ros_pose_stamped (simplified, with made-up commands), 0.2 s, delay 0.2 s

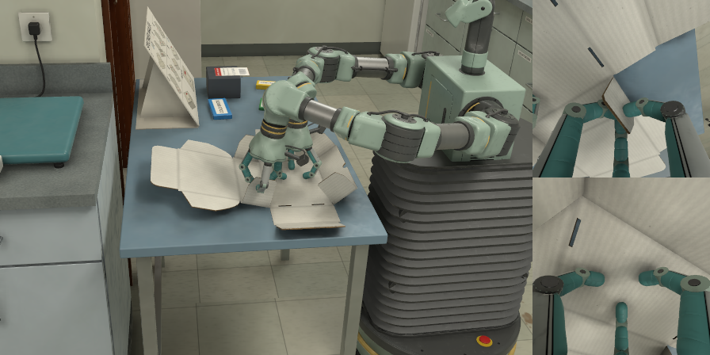R 522 83 5, 0 0 -100, 4 100 0, 51, tips 0 -33 135, 30 17 135, -28 17 135. L 639 231 56, 20 -1 -98, 5 100 0, 0, tips 0 11 133, 5 -4 132, -6 -4 132. Base. Camera 852 1620 867, -14 -86 -49, -99 15 3
right_pose: {position: {x: 0.5223, y: 0.0832, z: 0.0053}, orientation: {x: -0.022, y: -1.000, z: 0.000, w: 0.000}}
right_gripper: {position: 0.0512}
right_thumb: {thumb_x: 0.0000, thumb_y: -0.0335, thumb_z: 0.1350}
right_index: {index_x: 0.0304, index_y: 0.0169, index_z: 0.1349}
right_middle: {middle_x: -0.0279, middle_y: 0.0167, middle_z: 0.1349}
left_pose: {position: {x: 0.6393, y: 0.2308, z: 0.0555}, orientation: {x: 0.025, y: 0.995, z: -0.003, w: 0.099}}
left_gripper: {position: 0.0005}
left_thumb: {thumb_x: 0.0000, thumb_y: 0.0110, thumb_z: 0.1329}
left_index: {index_x: 0.0048, index_y: -0.0040, index_z: 0.1320}
left_middle: {middle_x: -0.0064, middle_y: -0.0039, middle_z: 0.1317}
base: {forward: 0.0000, left: 0.0000, turn_left: 0.000}

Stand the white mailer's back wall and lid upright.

right_pose: {position: {x: 0.5237, y: 0.0826, z: -0.0059}, orientation: {x: -0.023, y: -1.000, z: 0.001, w: 0.000}}
right_thumb: {thumb_x: 0.0000, thumb_y: -0.0333, thumb_z: 0.1363}
right_index: {index_x: 0.0295, index_y: 0.0181, index_z: 0.1367}
right_middle: {middle_x: -0.0303, middle_y: 0.0154, middle_z: 0.1359}
left_pose: {position: {x: 0.5914, y: 0.2305, z: 0.0571}, orientation: {x: 0.024, y: 0.993, z: -0.004, w: 0.115}}
left_gripper: {position: 0.0000}
left_thumb: {thumb_x: 0.0000, thumb_y: 0.0025, thumb_z: 0.1262}
left_index: {index_x: -0.0046, index_y: 0.0026, index_z: 0.1224}
left_middle: {middle_x: 0.0038, middle_y: 0.0026, middle_z: 0.1229}
